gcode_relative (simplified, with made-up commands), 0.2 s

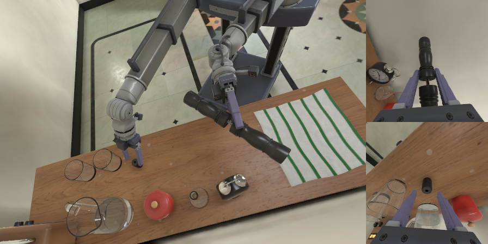R 933 -47 67, 44 6 -89, -14 99 0, 54. L 725 268 280, 78 63 0, 1 -1 100, 40. Camera 909 320 723, -27 -37 -89, -52 83 -20

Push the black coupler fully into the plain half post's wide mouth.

T1 G91 G1 X1.2 Y-0.2 Z-12.1 A-1.2 B8.0 C-0.1 S54.3
T2 G91 G1 X0.0 Y0.0 Z0.0 A0.0 B0.0 C0.0 S30.0
